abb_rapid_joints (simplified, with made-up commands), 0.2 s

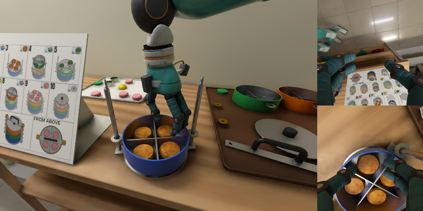R joints 82 58 -83 110 84 -82 -122, 403 -193 60, -6 -11 -99, -97 -21 8, 48, tips 0 -33 145, 12 32 147, -12 32 147. L joints 134 88 -112 98 -62 92 62, 421 361 350, 0 0 -100, 85 52 0, 51, tips 0 35 146, 12 -34 147, -12 -34 146. Torso joints 481. Base. Head -30 30. Camera 186 -45 260, 75 -43 -50, -50 -87 0
T_ROB_R: MoveAbsJ [81.9,58.1,-82.7,110.2,83.9,-81.7,-122.4], v10, fine, tool0;
T_ROB_R: g_MoveTo 48.0;
T_ROB_R: Set_thumb [0.0,-33.0,145.4];
T_ROB_R: Set_index [11.5,31.9,146.8];
T_ROB_R: Set_middle [-11.5,32.3,146.7];
T_ROB_L: MoveAbsJ [134.5,88.3,-111.7,98.3,-61.9,92.2,62.1], v10, fine, tool0;
T_ROB_L: g_MoveTo 51.5;
T_ROB_L: Set_thumb [0.0,34.9,145.5];
T_ROB_L: Set_index [11.5,-33.7,146.6];
T_ROB_L: Set_middle [-11.5,-33.6,146.5];
Set_torso [480.8];
Set_base [0.0,0.0,0.0];
Set_head [-30.1,30.1];

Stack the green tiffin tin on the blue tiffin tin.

T_ROB_R: MoveAbsJ [84.5,59.1,-82.8,111.5,86.1,-82.2,-119.6], v60, fine, tool0;
T_ROB_R: g_MoveTo 48.6;
T_ROB_R: Set_thumb [0.0,-32.9,145.3];
T_ROB_R: Set_index [11.5,32.2,146.8];
T_ROB_L: MoveAbsJ [134.8,88.5,-111.6,98.4,-62.0,92.5,62.2], v10, fine, tool0;
T_ROB_L: g_MoveTo 52.0;
T_ROB_L: Set_thumb [0.0,35.2,145.6];
T_ROB_L: Set_index [11.5,-34.1,146.7];
T_ROB_L: Set_middle [-11.5,-34.0,146.5];
Set_torso [479.9];
Set_head [-30.0,30.1];
